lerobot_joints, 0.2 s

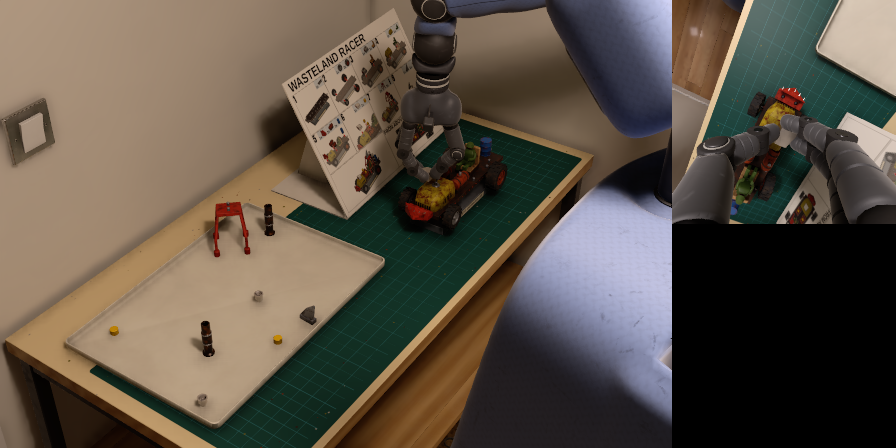R joints 105 50 -119 92 -72 9 91, 808 -441 140, 0 0 -100, 77 64 0, 6, tips 0 -16 175, 15 5 176, -15 19 178. Torso joints 783. Base. Camera -299 648 1151, 63 -50 -59, -62 -78 -1
{"j1.pos": 105.4, "j2.pos": 50.0, "j3.pos": -119.3, "j4.pos": 91.6, "j5.pos": -72.4, "j6.pos": 9.2, "j7.pos": 90.7, "grip.pos": 4, "thumb_x.pos": 0.0, "thumb_y.pos": -16.3, "thumb_z.pos": 175.1, "index_x.pos": 15.2, "index_y.pos": 4.5, "index_z.pos": 175.7, "middle_x.pos": -15.2, "middle_y.pos": 19.1, "middle_z.pos": 178.2, "t1.pos": 782.8, "forward.pos": 0.0, "left.pos": 0.0, "turn_left.pos": 0.0}

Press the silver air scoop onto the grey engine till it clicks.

{"j1.pos": 105.0, "j2.pos": 51.0, "j3.pos": -119.5, "j4.pos": 90.9, "j5.pos": -72.5, "j6.pos": 9.0, "j7.pos": 92.7, "grip.pos": 0, "thumb_x.pos": 0.0, "thumb_y.pos": 2.6, "thumb_z.pos": 166.2, "index_x.pos": 15.2, "index_y.pos": -4.1, "index_z.pos": 171.5, "middle_x.pos": -15.2, "middle_y.pos": -2.8, "middle_z.pos": 169.2, "t1.pos": 783.0, "forward.pos": 0.0, "left.pos": 0.0, "turn_left.pos": 0.0}
